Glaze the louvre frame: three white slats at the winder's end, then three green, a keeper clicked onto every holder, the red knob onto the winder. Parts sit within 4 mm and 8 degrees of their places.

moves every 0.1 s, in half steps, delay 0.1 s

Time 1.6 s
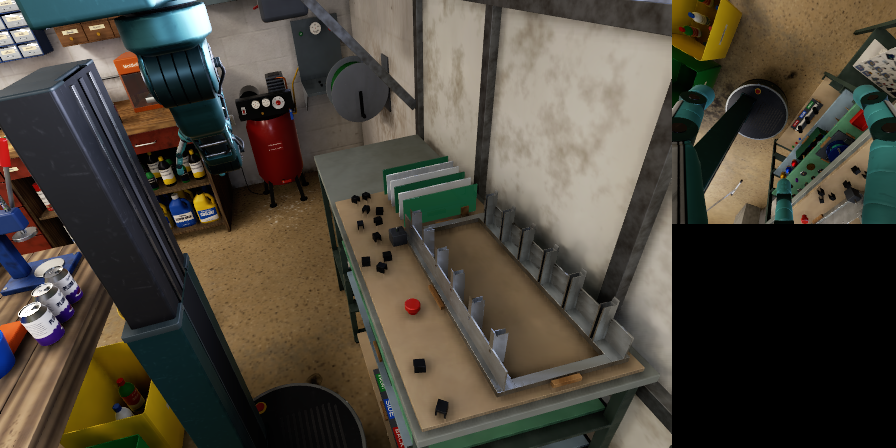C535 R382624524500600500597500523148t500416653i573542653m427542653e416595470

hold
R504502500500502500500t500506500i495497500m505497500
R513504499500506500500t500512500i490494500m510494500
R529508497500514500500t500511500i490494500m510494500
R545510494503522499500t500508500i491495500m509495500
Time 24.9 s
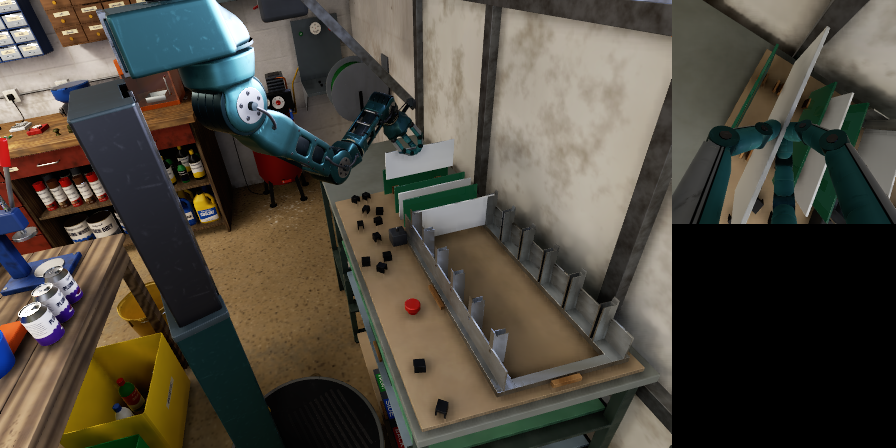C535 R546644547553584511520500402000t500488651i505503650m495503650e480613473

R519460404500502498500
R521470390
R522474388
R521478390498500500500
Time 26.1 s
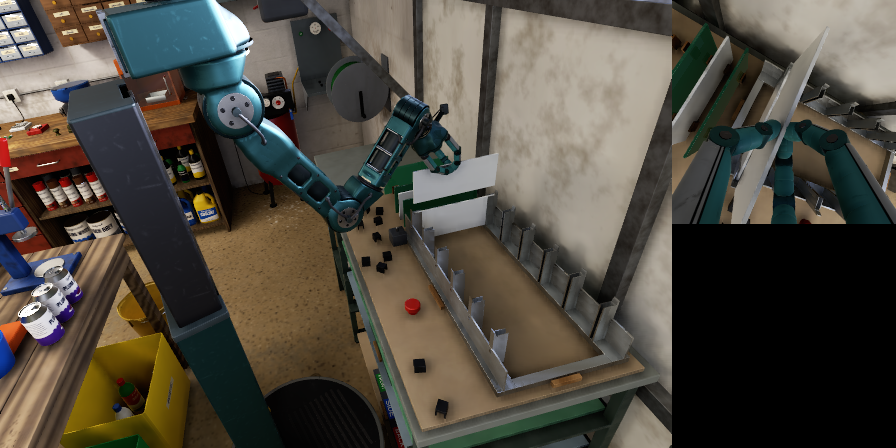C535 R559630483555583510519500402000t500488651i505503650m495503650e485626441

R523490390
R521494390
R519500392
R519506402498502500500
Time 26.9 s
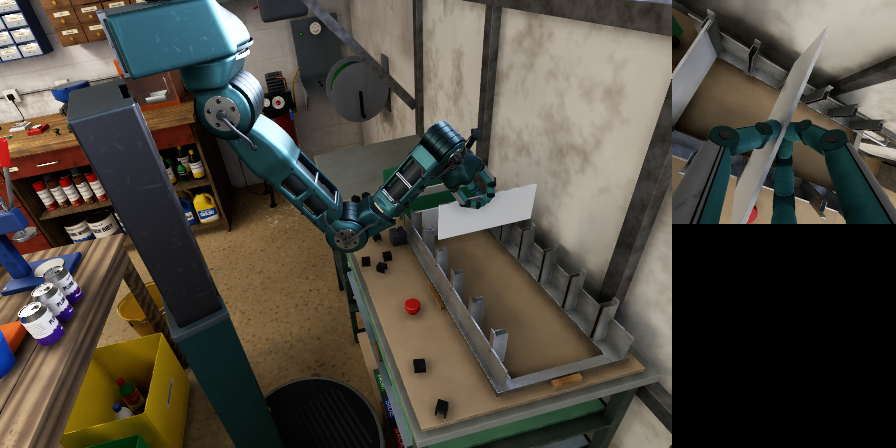C535 R567631441555583509518499402000t500488651i505503650m495503650e488626422

hold
hold
hold
R500506500498502498500
R500514502
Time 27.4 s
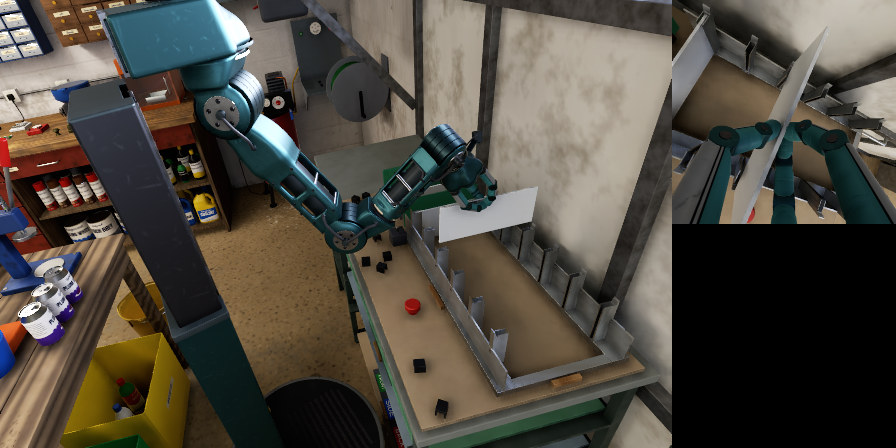C535 R567632440555583509518498402000t500488651i505503650m495503650e488626421

R500522502
R500526500
R498530500
R498532500
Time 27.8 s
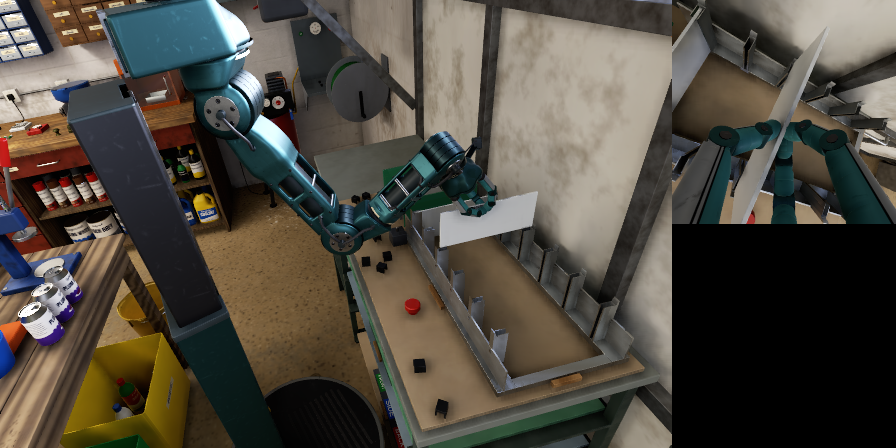C535 R567636440556583508517497402000t500488651i505503650m495503650e485628422

R498540500
R498552500
R498562500
R498566500
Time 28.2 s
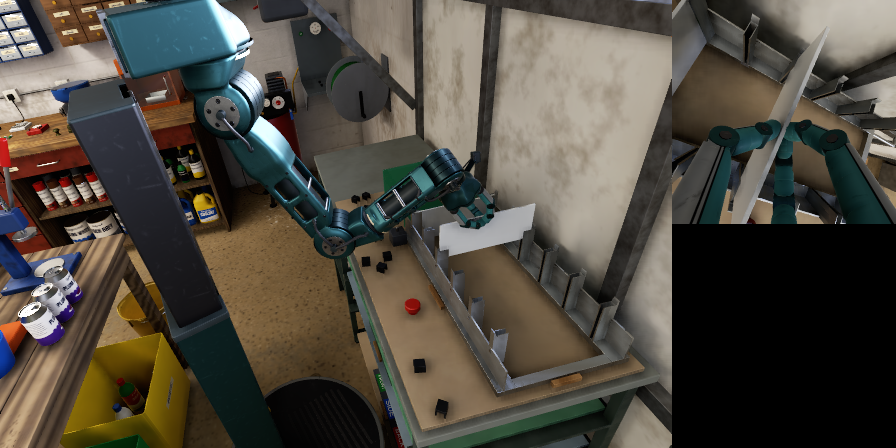C535 R567646440556583508517497402000t500488651i505503650m495503650e481630422

R498560500
R498552500
R500538500
R500524502t500535474i463479459m536479461
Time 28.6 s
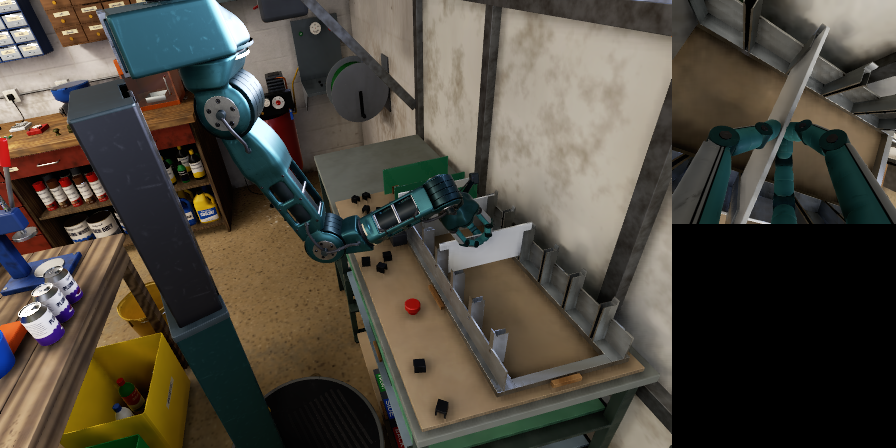C535 R567659440556583508517497402000t500488651i505503650m495503650e476632422

R500510502t500513493i485491489m515491490
R498504500t500499500i500500501m500500501
R498502500t500499500i501500500m499500500
Rt500499499i501500499m499501499
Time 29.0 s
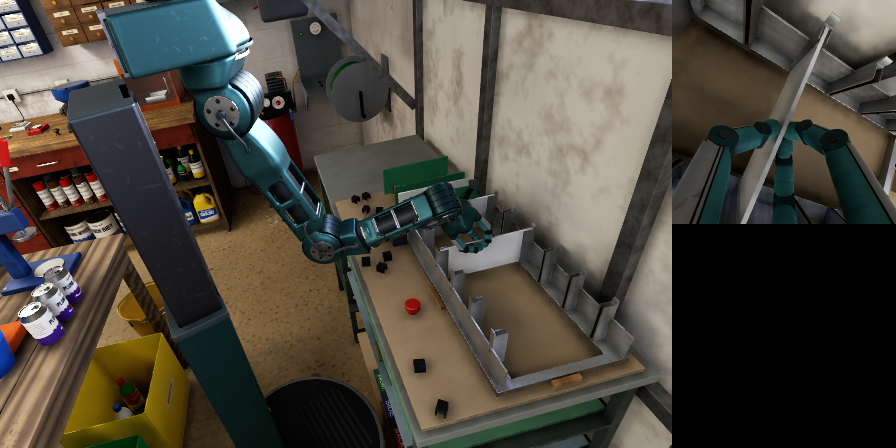C535 R567662440556582508517497402002t500486652i506503651m494503651e475632422

Rt500499499i501501499m499501499
Rt500495500i505503500m494503500
Rt500494500i509505500m491505501
Rt500496501i509505501m491505502
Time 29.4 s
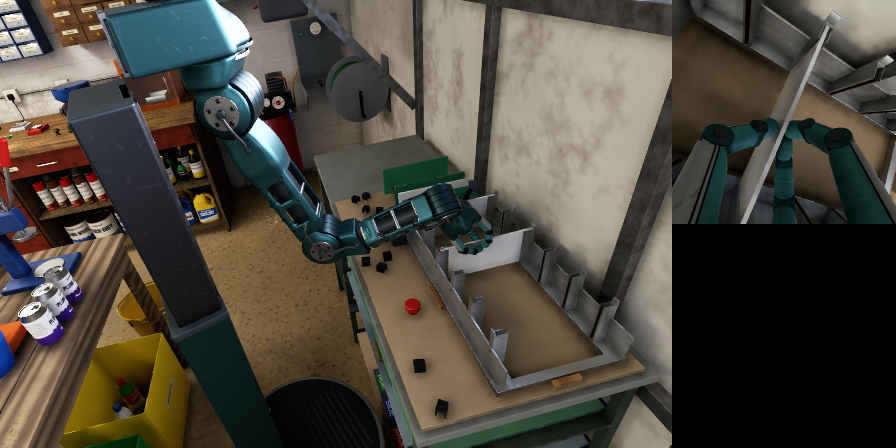C535 R567663440556582508517497402006t500484652i508505651m492505650e475632422

Rt500500501i505503501m495503502
R500494500
R500484500
R500466500
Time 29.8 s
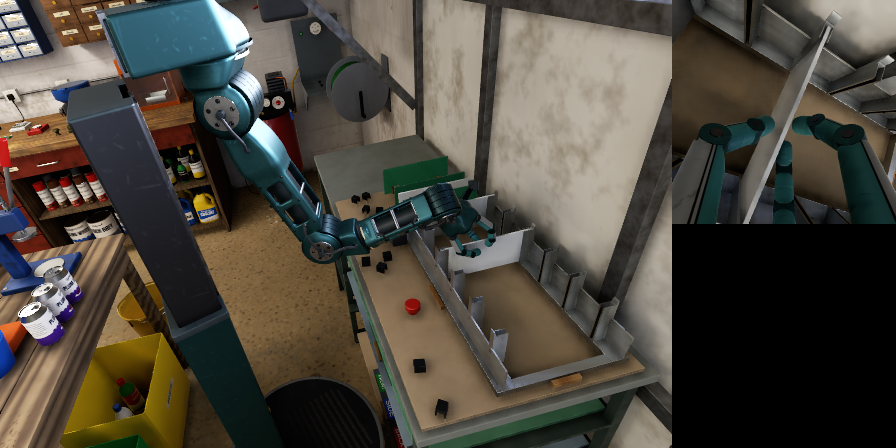C535 R567662440556583508517497402022t500480653i516509652m483510652e475632422

R500450500
R499444506
R497452516
R495466538500500502500
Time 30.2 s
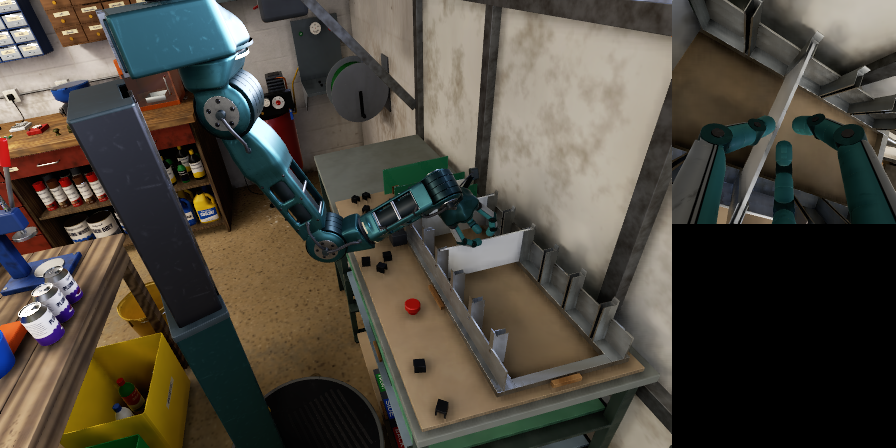C535 R567655440556582508517497402022t500481653i516510652m483510652e477631422

R489480565499500504500
R483492588499500506500
R480502600501498506500
R479504606501498506500
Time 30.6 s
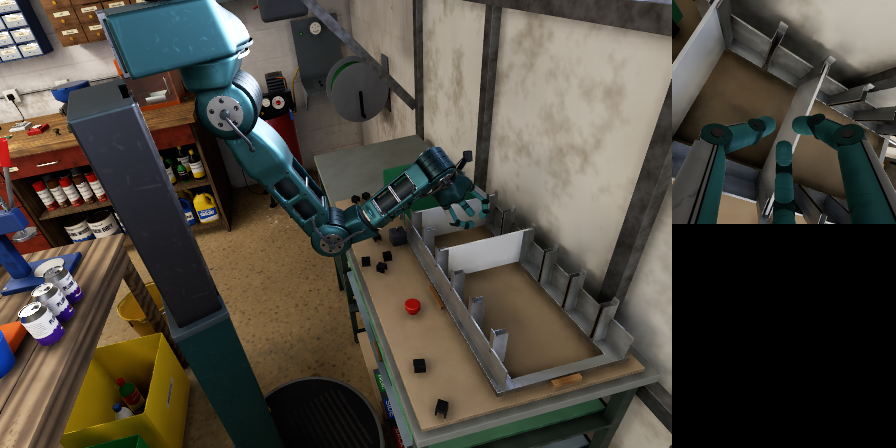C535 R565648453554584507517497402022t500481653i516510652m483510652e479631427

R479508606501500506500
R479508606501500506500
R479508606501498506500
R479510606501498506500
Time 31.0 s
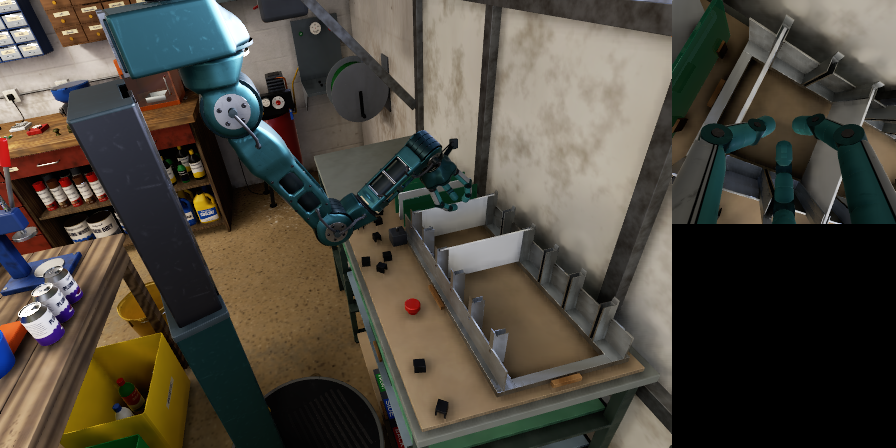C535 R560650476550587507518498402022t500481653i516510652m483510652e479630436

R479512606501500506500
R479512606501500506500
R479514606501498506500
R481516596501498506500
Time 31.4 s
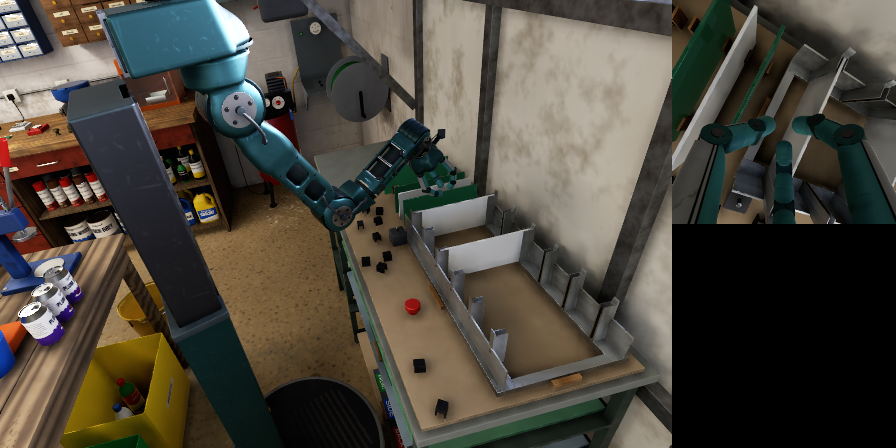C535 R556652496546589507518499402022t500481653i516510652m483510652e481627446

R484518582
R488518561502500502500
R493518535502500502500
R497514514
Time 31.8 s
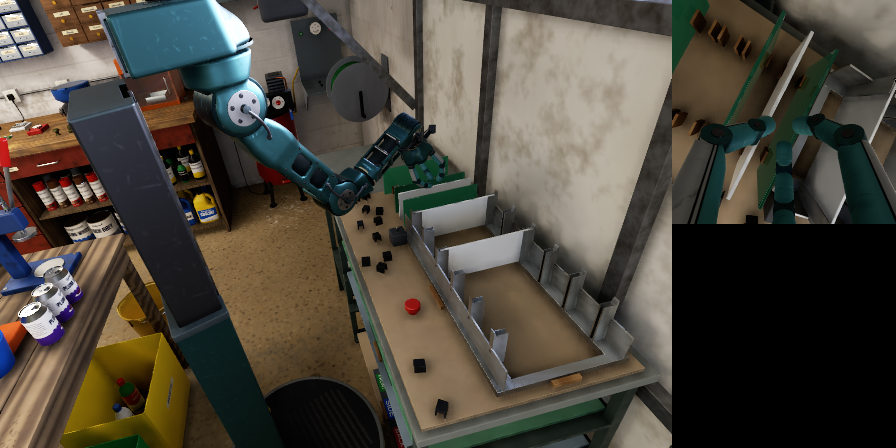C535 R552656517542590507519499402022t500481653i516510652m483510652e482623455

hold
hold
hold
R500506500
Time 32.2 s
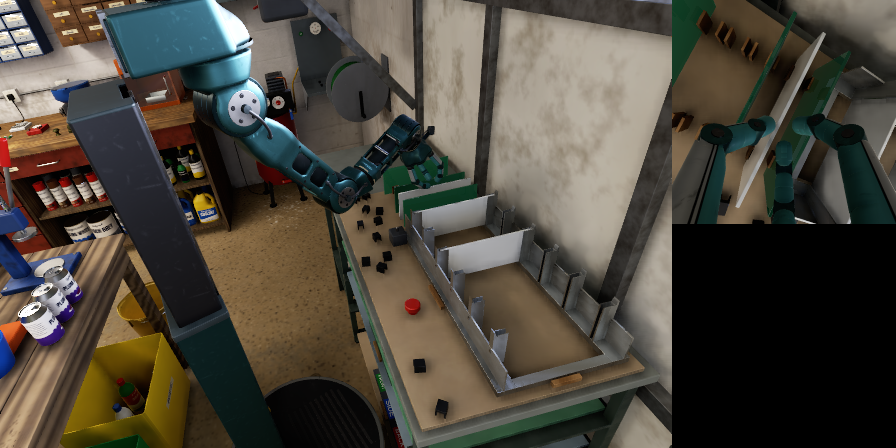C535 R552658518542591508519500402022t500481653i516510652m483510652e482623456

R500512500
R500518500
R500522500
R500522500
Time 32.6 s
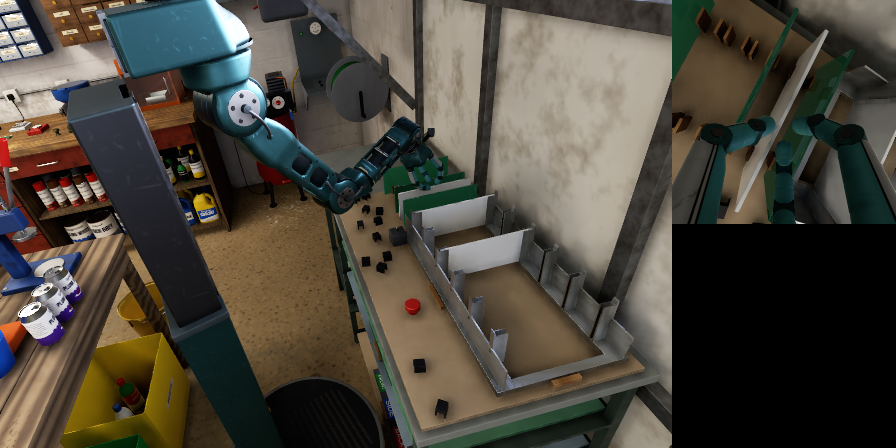C535 R552660518542591508519500402022t500481653i516510652m483510652e482623455

R500520500t500504500i498499500m502499500
R500518500t500506500i496498500m504498500
R500514500t500506500m504497500
R500508500t500506500i496498500m504497500
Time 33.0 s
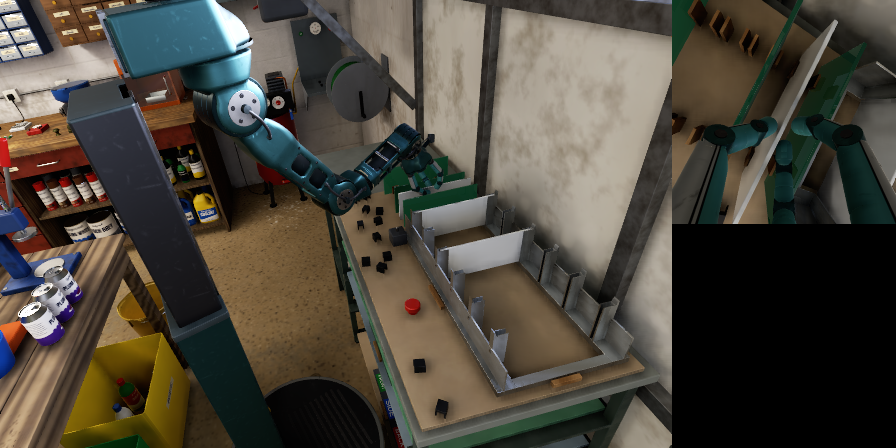C535 R552664518542591508519500402019t500483653i516509652m484509653e481623455

R500506500t500506500i496498500m505497500
Rt500501499i496498500m505497500
Rt500500499i495497500m500500499
Rt500513494i488493493m512493493
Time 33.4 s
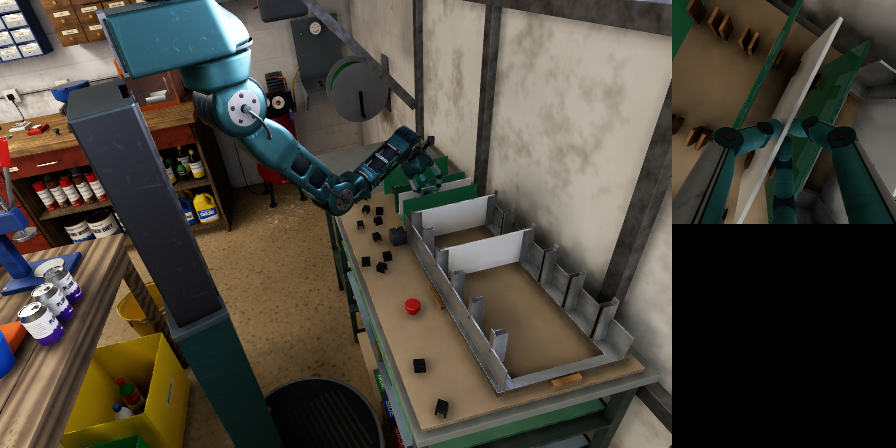C535 R552666519542591508519500402009t500488654i512507653m489506653e481623455

Rt500531480i469482473m532481472
Rt500543463i458476448m543475449
Rt500546457i459476445m542475445
Ri460476447m541476446
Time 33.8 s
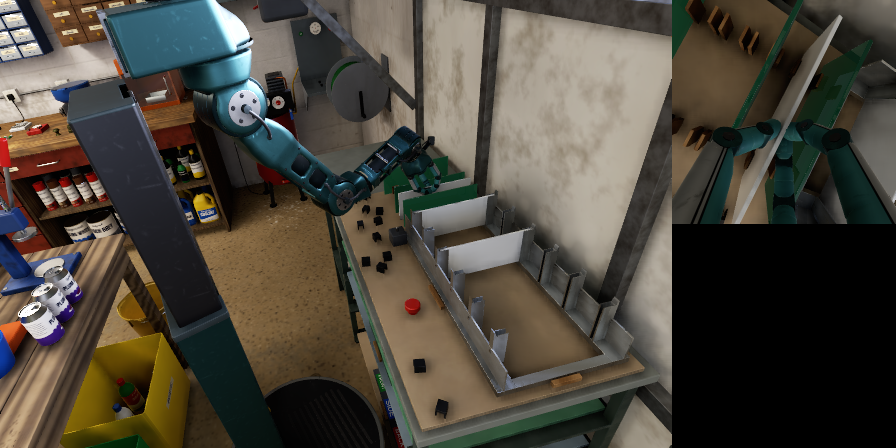C535 R552666519542591508519500402000t500488653i505503650m494503650e481624455

Rt500546459i459477445m541476444
hold
R500498500
R500494500
R500486500
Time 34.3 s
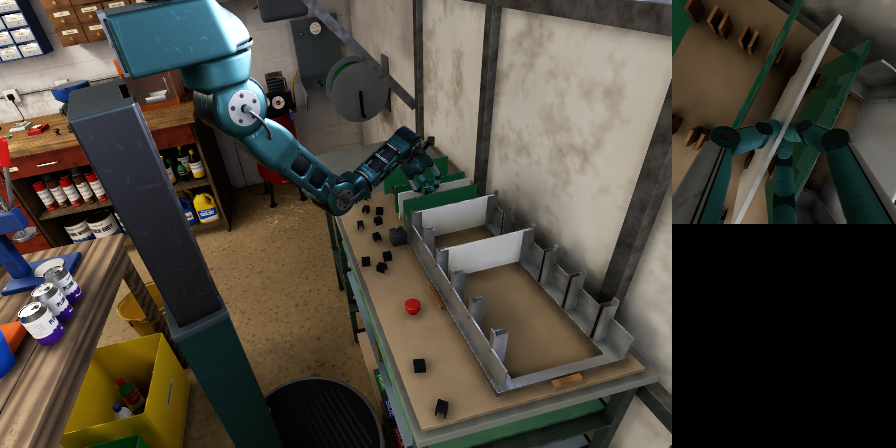C535 R552666518542591508519500402000t500488652i505503649m495503649e481624455

R500470500
R500454500
R500434500
R498416500
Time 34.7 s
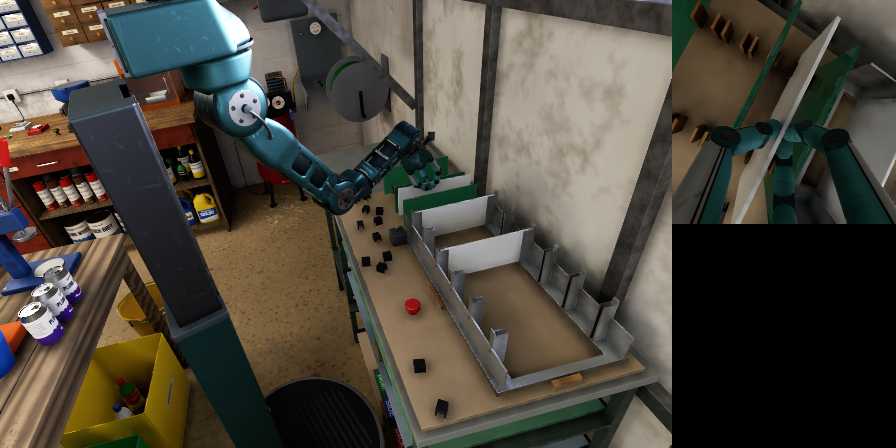C535 R552661518542591508519500402000t500488652i505503649m495503649e482623455

R500408492
R504414478
R509426455
R514440427500500498500
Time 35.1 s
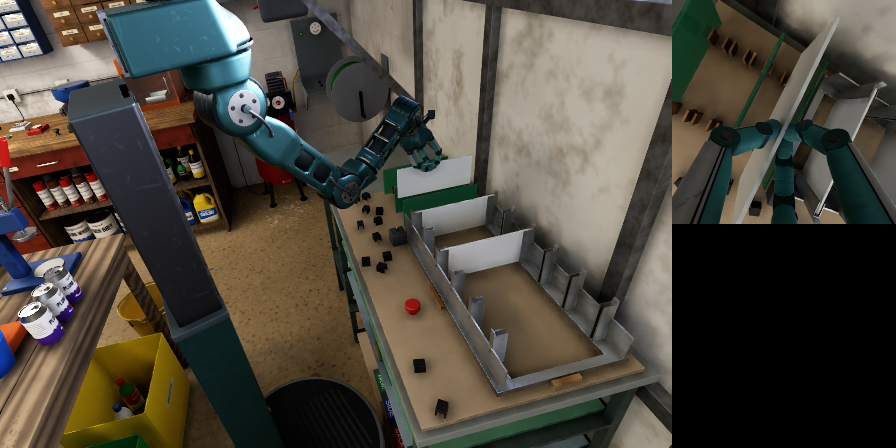C535 R552643517542591508519500402000t500488652i505503649m495503649e485620457

R518454410
R520464400498500498500
R520470396
R521476394
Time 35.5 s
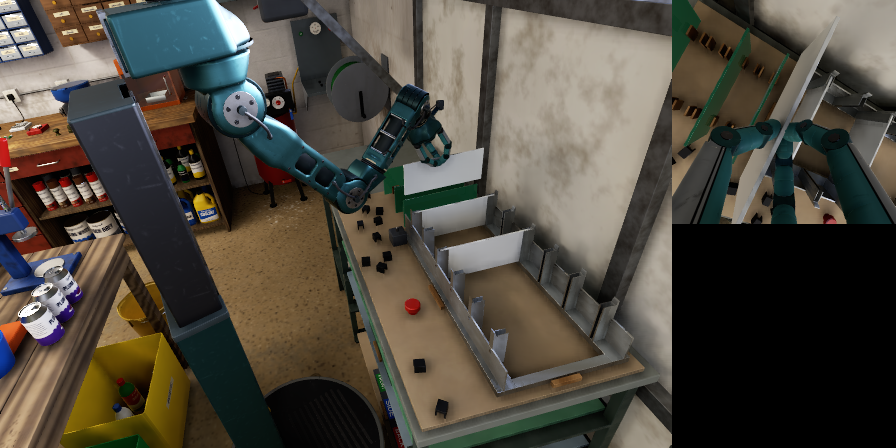C535 R556633499543590508519500402000t500488652i505503649m495503649e489621450

R521482394
R523484394498502500500
R519492402
R516504416
